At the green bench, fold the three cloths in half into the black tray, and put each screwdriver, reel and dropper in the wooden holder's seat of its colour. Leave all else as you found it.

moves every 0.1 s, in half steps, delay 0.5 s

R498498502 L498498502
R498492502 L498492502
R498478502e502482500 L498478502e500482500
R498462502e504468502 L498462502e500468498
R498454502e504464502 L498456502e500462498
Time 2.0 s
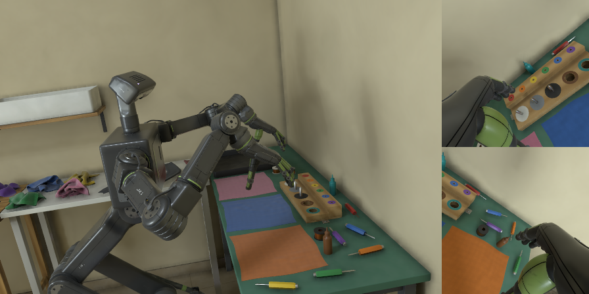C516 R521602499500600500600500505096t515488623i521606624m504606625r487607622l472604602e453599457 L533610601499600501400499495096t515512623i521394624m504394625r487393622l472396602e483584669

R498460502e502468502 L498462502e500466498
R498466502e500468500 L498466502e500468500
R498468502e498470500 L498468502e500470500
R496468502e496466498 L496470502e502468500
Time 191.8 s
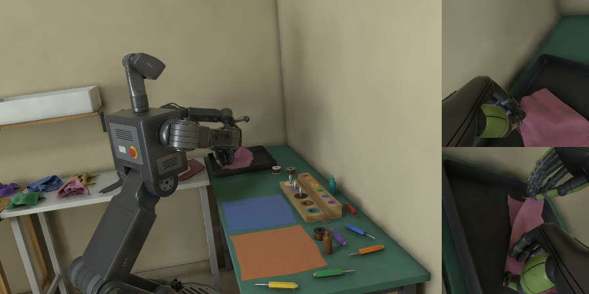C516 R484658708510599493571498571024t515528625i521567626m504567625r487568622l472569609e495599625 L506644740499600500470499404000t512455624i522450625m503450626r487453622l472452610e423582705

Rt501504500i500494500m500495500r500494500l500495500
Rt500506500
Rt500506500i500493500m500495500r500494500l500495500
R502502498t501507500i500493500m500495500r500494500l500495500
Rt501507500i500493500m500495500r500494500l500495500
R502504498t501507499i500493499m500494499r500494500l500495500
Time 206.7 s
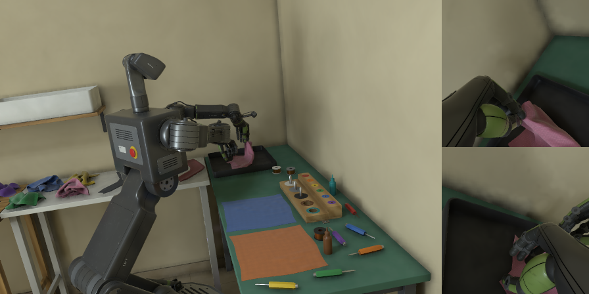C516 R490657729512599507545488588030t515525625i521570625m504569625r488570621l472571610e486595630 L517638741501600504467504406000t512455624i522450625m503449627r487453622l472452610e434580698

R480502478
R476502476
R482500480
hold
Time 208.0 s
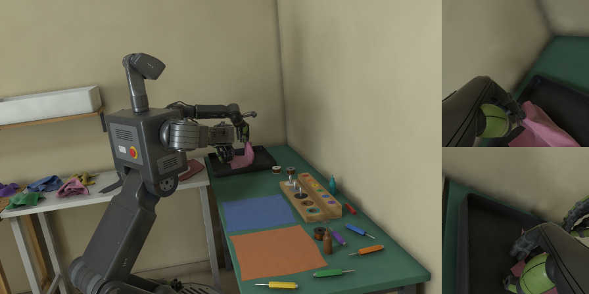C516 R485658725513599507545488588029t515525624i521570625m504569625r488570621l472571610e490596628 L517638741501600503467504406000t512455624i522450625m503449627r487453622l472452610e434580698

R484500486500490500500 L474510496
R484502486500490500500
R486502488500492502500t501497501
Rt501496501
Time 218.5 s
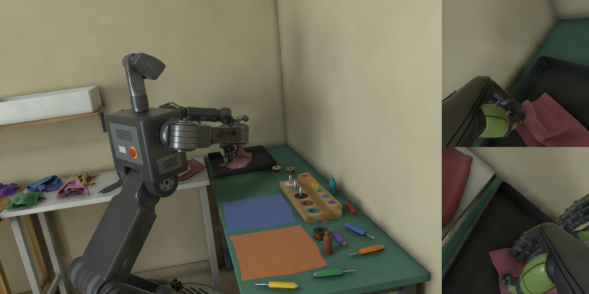C516 R487658716503600500499500600027t516525624i521567625m504567625r488568621l472568610e505595620 L506643740501600500467500406000t512455624i522450625m503449627r487453622l472452610e422581706

Rt500505500i500495500m500495500r500496500l500494500
R500504494t500505500i500494500m500495500r500496500l500494499
Rt500505500i500494500m500494500r500496500l500494499
Rt500505500i500494500m500494500r500496500l500495500
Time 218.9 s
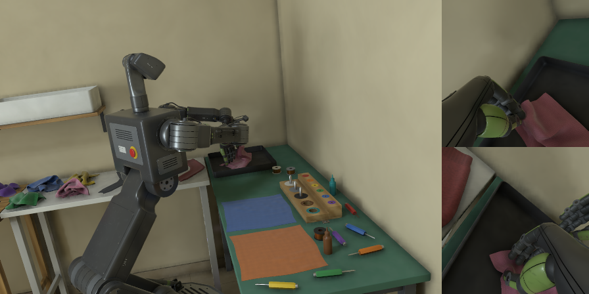C516 R487658716503600500499500600016t515530625i521562625m504560625r488563621l472560610e505595620 L506643741501600500467500406000t512455624i522450625m503449627r487453622l472452610e422581706

Rt500505500i500494500m500494500r500495500
Rt500506500i500493499r500495500
Rt500507499r500495500
Rt500509497i500494498m501496498r500495500
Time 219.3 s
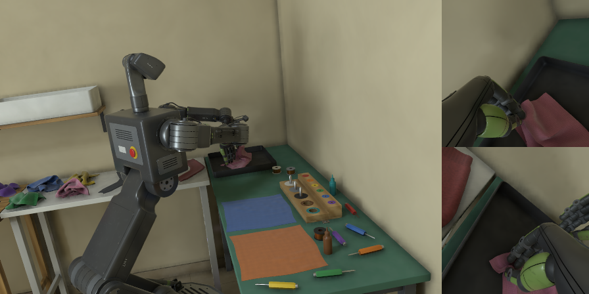C516 R487658716503600500499500600004t515536625i521556626m504554626r488557621l472553609e505595620 L506643741501600500467500406000t512455624i522450625m503449627r487453622l472452610e422581706

R502506496t503524489i499487494m501492495r500496500
Rt505536480i497479490m502488493
R500504496t506539476i496478488m502487492
Rt507534479m502490495
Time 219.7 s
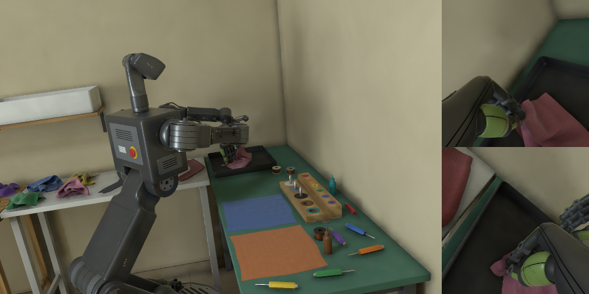C516 R487658716503600499499501600000t515540625i521550626m503549626r488552622l472549609e505595620 L506643740501600500467500406000t512455624i522450625m503449627r487453622l472452610e422581706

Rt507531480i496480489m502490494
hold
Rm501488493
hold
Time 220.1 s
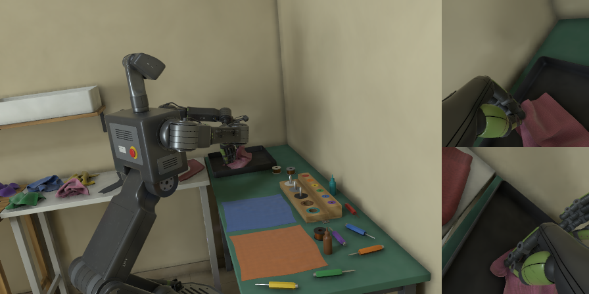C516 R488658716503600499499501600000t514550622i523547625m503546624r488547622l472549609e505595620 L506643741501600500467500406000t512455624i522450625m503449627r487453622l472452610e422581706

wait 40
R500496496
R500490496
R500482498
R498480498
R498486496
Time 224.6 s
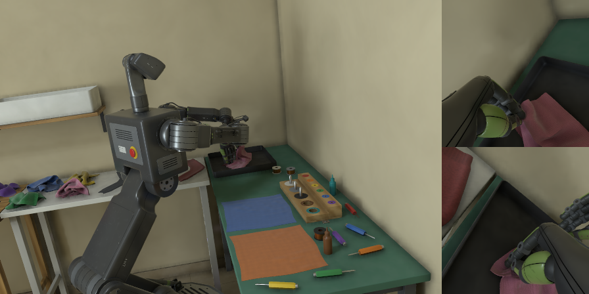C516 R488658716503600499499501600000t514552621i522547625m504547625r488547622l472549609e505595620 L506643741501600500467500406000t512455624i522450625m503449627r487453622l472452610e422581706

hold
hold
Rt501492502i499502500m500503500r500504500l500503500
Rt500491502i500503501l501504500
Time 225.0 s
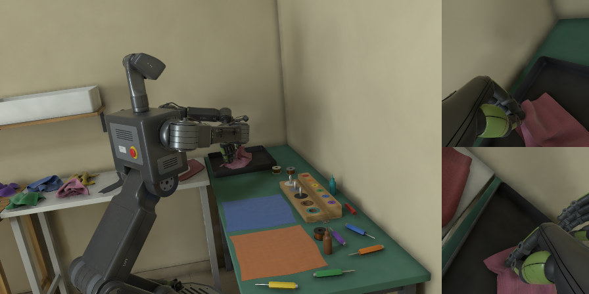C516 R488656716503600499499501600000t514552621i522547625m504547625r488547622l472549609e506594620 L506643741501600500467500406000t512455624i522450625m503449627r487453622l472452610e422581706

Rt500498500i500499500m500502500
Rt501509495i500492497m500498499l500502500
Rt500505497i500494498m499500500r500501500
R502496492502496498500t499493500i501504501m499508501r499508501l499507501
R502498488504494498500t498475502i500519503m499518502r500518501l499516501
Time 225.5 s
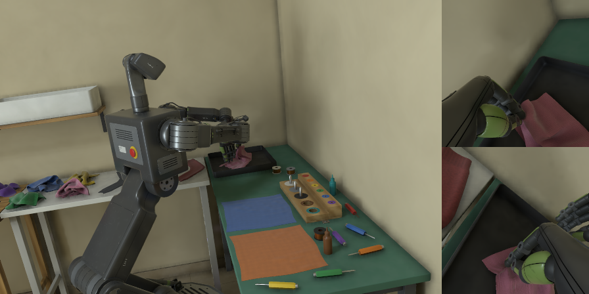C516 R487655715503600499499501600000t514551621i522548625m504547625r488548621l472549609e506593619 L506643741501600500467500406000t512455624i522450625m503449627r487453622l472452610e422581706

R502498486506496498500t498466502i501526503m499525502r500522500l499520500
R500500488504496498500t499473502i500523502m500515500r501514499l500512500
R502500492t500487501i499516499m501511500r500508499l501509499
Rt501496501i499508499l501506499
